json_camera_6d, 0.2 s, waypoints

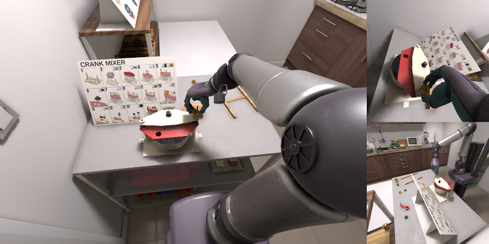R 49 -44 614, 0 62 78, -92 -31 25, 20, tips 15 29 124, 24 65 126, 6 63 125, -10 42 57, -21 41 52. Base. Camera 634, 0 -62 -78
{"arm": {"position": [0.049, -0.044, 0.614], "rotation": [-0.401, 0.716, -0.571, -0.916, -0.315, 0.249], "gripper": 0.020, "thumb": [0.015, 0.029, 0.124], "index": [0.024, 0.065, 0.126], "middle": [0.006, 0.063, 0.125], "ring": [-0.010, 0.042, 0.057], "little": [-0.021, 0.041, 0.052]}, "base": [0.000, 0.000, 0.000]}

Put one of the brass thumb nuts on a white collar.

{"arm": {"position": [0.048, -0.039, 0.620], "rotation": [-0.401, 0.717, -0.571, -0.916, -0.315, 0.249], "gripper": 0.005, "thumb": [0.016, 0.036, 0.123], "index": [0.024, 0.061, 0.125], "middle": [0.006, 0.059, 0.124], "ring": [-0.010, 0.042, 0.057], "little": [-0.021, 0.041, 0.052]}, "base": [0.000, 0.000, 0.000]}
